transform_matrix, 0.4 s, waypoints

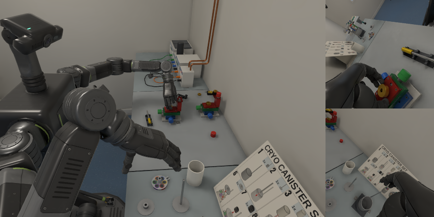R 382 -306 358, 0 0 -100, 98 20 0, 96, tips 15 -12 123, 21 106 124, 4 106 125, -13 107 122, -28 104 102. L 510 351 87, 24 -3 -97, 16 99 1, 33, tips 15 -23 124, 23 -71 126, 6 -71 125, -9 -40 66, -21 -39 59. Base. Camera 382 -626 746, 7 82 -57, 100 -8 2
right matrix: -0.201 0.979 -0.001 0.382 0.979 0.201 0.001 -0.306 0.002 -0.001 -1.000 0.358; gripper: 0.096; thumb: 0.015 -0.012 0.123; index: 0.021 0.106 0.124; middle: 0.004 0.106 0.125; ring: -0.013 0.107 0.122; little: -0.028 0.104 0.102
left matrix: -0.959 0.157 0.237 0.510 0.154 0.988 -0.032 0.351 -0.239 0.006 -0.971 0.087; gripper: 0.033; thumb: 0.015 -0.023 0.124; index: 0.023 -0.071 0.126; middle: 0.006 -0.071 0.125; ring: -0.009 -0.040 0.066; little: -0.021 -0.039 0.059
base: 0.000 0.000 0.000

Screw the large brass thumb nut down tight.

right matrix: -0.201 0.979 -0.001 0.381 0.979 0.202 0.001 -0.306 0.001 -0.001 -1.000 0.358
left matrix: -0.802 -0.561 0.206 0.508 -0.544 0.828 0.137 0.349 -0.248 -0.003 -0.969 0.086; gripper: 0.025; thumb: 0.016 -0.031 0.123; index: 0.023 -0.066 0.125; middle: 0.006 -0.067 0.124
